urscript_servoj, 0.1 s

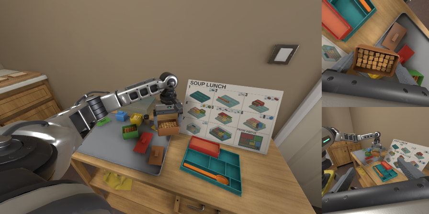R joints -4 46 44 123 -47 87 -52, 303 -267 1147, 26 95 -15, 95 -23 21, 110. L joints 60 49 -53 91 -101 104 -97, 458 276 921, -10 -10 -99, -73 68 1, 97. Torso joints 412. Base. Head 37 34. Camera 111 53 1304, 66 50 -56, 60 -80 0
servoj([-0.0626, 0.8025, 0.7603, 2.1481, -0.8266, 1.5227, -0.9033]) # right
rq_move(0) # right
servoj([1.0437, 0.8593, -0.9315, 1.5935, -1.7659, 1.8218, -1.7013]) # left
rq_move(29) # left
set_torso([0.412])
set_base([0.000, 0.000, 0.0000])
set_head([0.6475, 0.5948])

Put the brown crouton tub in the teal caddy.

servoj([-0.0626, 0.8020, 0.7608, 2.1471, -0.8259, 1.5238, -0.9038]) # right
servoj([1.1662, 0.7229, -1.0946, 1.5471, -1.7421, 1.7961, -1.8402]) # left
rq_move(43) # left
set_base([0.000, 0.000, 0.0001])
set_head([0.6451, 0.5948])
